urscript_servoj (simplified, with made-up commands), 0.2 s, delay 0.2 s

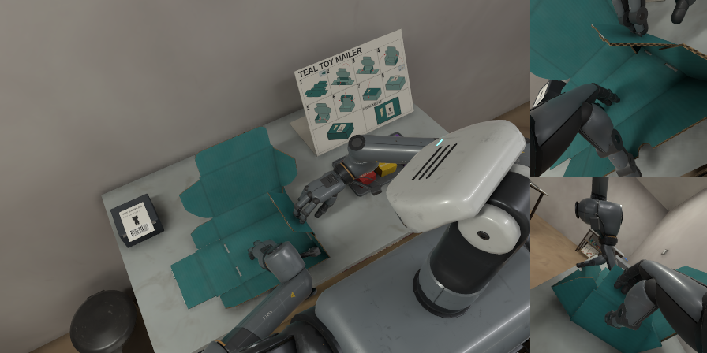R joints 31 57 -52 96 131 -48 -87, 470 -96 101, 1 47 -89, 0 89 47, 47, tips 17 15 124, 26 79 125, 6 78 125, -13 40 67. L joints 18 36 -70 109 -3 -74 79, 421 57 22, -9 4 -99, -100 0 9, 96, tips 15 27 115, 29 -105 124, 6 -112 122, -18 -107 121. Torso joints 748. Base. Camera -31 251 1074, 56 -25 -79, -48 -87 -7
right: servoj([0.5413, 1.0007, -0.9162, 1.6677, 2.2778, -0.8355, -1.5257])
right: rq_move(130)
right: set_thumb([0.017, 0.015, 0.124])
right: set_index([0.026, 0.079, 0.125])
right: set_middle([0.006, 0.078, 0.125])
right: set_ring([-0.013, 0.040, 0.067])
left: servoj([0.3100, 0.6302, -1.2265, 1.8974, -0.0610, -1.2968, 1.3752])
left: rq_move(0)
left: set_thumb([0.015, 0.027, 0.115])
left: set_index([0.029, -0.105, 0.124])
left: set_middle([0.006, -0.112, 0.122])
left: set_ring([-0.018, -0.107, 0.121])
set_torso([0.748])
set_base([0.000, 0.000, 0.0000])

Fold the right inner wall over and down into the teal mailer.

right: servoj([0.5469, 0.9932, -0.9186, 1.6564, 2.2758, -0.8399, -1.5236])
right: rq_move(129)
right: set_middle([0.006, 0.079, 0.124])
right: set_ring([-0.013, 0.041, 0.067])
left: servoj([0.3140, 0.6263, -1.2218, 1.8732, -0.0263, -1.2853, 1.3642])
left: set_thumb([0.016, 0.024, 0.117])
left: set_index([0.029, -0.104, 0.124])
left: set_middle([0.006, -0.107, 0.124])
left: set_ring([-0.018, -0.106, 0.121])
set_base([0.000, 0.000, 0.0003])
